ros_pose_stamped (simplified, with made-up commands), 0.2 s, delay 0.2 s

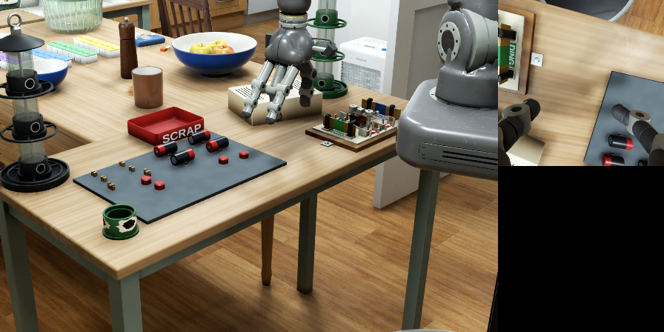R 444 -121 871, 0 2 -100, 23 97 2, 92, tips 0 -65 176, 30 124 157, 0 50 177, -30 124 157. Base. Camera -20 1280 1403, 34 -84 -42, -93 -37 1
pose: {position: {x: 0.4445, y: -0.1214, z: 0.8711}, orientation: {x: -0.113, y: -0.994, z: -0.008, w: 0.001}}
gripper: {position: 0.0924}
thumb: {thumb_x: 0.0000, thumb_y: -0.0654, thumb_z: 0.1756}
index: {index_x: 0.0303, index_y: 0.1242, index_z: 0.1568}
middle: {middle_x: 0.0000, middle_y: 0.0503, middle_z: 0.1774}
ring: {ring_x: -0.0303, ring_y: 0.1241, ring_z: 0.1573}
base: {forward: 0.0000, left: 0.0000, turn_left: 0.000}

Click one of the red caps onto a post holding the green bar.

pose: {position: {x: 0.4898, y: -0.0703, z: 0.8602}, orientation: {x: -0.052, y: -0.999, z: -0.015, w: -0.001}}
gripper: {position: 0.0582}
thumb: {thumb_x: 0.0000, thumb_y: -0.0502, thumb_z: 0.1757}
index: {index_x: 0.0303, index_y: 0.1237, index_z: 0.1574}
middle: {middle_x: 0.0000, middle_y: 0.0294, middle_z: 0.1599}
ring: {ring_x: -0.0303, ring_y: 0.1244, ring_z: 0.1571}
